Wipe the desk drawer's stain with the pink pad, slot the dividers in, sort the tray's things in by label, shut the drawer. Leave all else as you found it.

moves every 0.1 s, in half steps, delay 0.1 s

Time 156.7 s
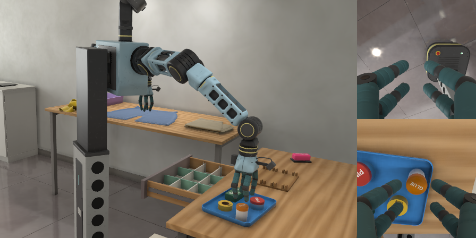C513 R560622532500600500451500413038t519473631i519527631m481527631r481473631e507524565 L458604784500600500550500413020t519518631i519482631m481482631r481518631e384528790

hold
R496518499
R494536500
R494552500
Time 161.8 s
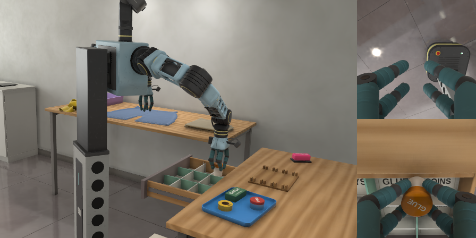C513 R550634631500600500451500413014t519486630i519516630m481517630r481484630e518539575 L458605784500600500550500413020t519518631i519482631m481482631r481518631e384528789

R488528592
R490518558
R494508529
hold
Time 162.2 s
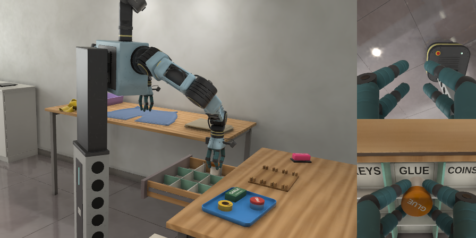C513 R549640648500600500451500413014t519486630i519516630m481517630r481484630e524549585 L458605784500600500550500413020t519518631i519482631m481482631r481518631e384528789

hold
hold
hold
hold
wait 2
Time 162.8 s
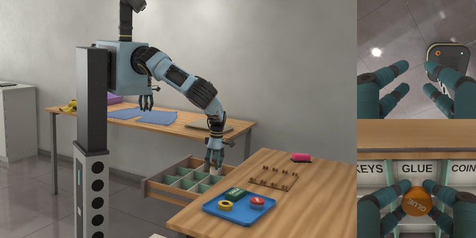C513 R548640648500600500451500413014t519486630i519516630m481517630r481484630e524550585 L458605784500600500550499413020t519518631i519482631m481482631r481518631e384528789

R500500497
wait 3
R497522497
R497544497
R497566497
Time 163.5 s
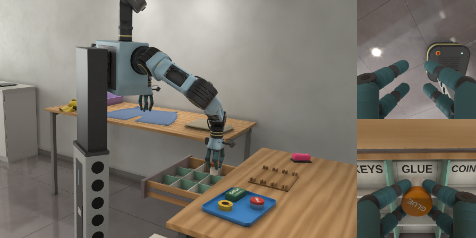C513 R549641648500600500451500413014t519486630i519516630m481517630r481484630e524550585 L458605784500600500550499413020t519518631i519482631m481482631r481518631e384528789

R498572499
R497572497
R498568499
R496556499
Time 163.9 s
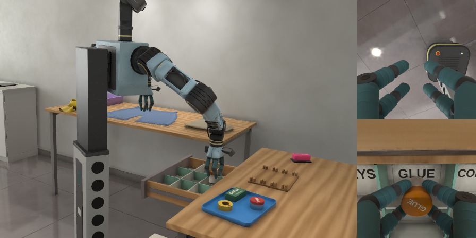C513 R549653648500600500451500413014t519486630i519516630m481517630r481484630e524556589 L458605784500600500550499413020t519518631i519482631m481482631r481518631e384528789

R496544499
R498526499
hold
hold
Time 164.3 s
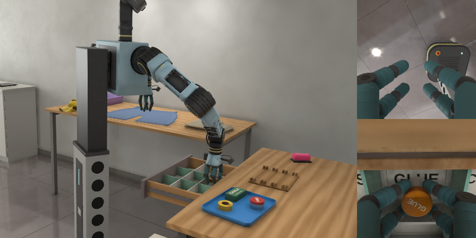C513 R548659648500600500451500413014t519486630i519516630m481517630r481484630e523559591 L458605784500600500550499413020t519518631i519482631m481482631r481518631e384528789

hold
hold
R498500499t500504499i500494498m500493498r500506498
Rt500499500i500501500m500501500r500500501
Rt500498500i500502500m500502500r500498500
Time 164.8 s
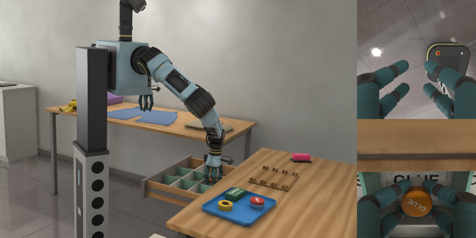C513 R548660648500600500451500413015t519485631i519516631m481518631r481483631e523559592 L458605784500600500550499413020t519518631i519482631m481482631r481518631e384528789

Rt500496500i500504500m500504500r500496500
Rt500488500i500510500m500510500r500489500
Rt499482500i500516500m500516500r500483500
Rt500488500i500512500m500510500r500489500
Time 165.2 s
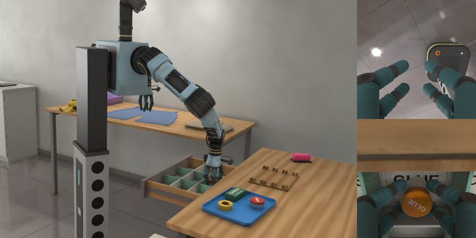C513 R548660648500600500451500413036t519473631i519525631m481527631r481473631e523559592 L458605784500600500550499413020t519518631i519482631m481482631r481518631e384528789

Rt500495500i500506500r500495500
hold
hold
R498484499
R498458499
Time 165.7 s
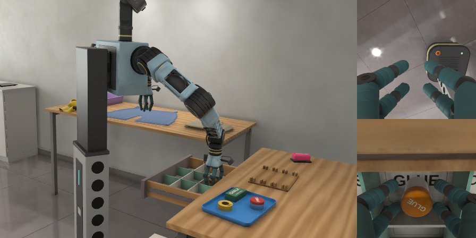C513 R548660648500600500451500413047t519468631i519531631m481532631r481468631e523559591 L458605784500600500550499413020t519518631i519482631m481482631r481518631e384528789

R504430483
R513412456
R525410424
R533418397499500502500
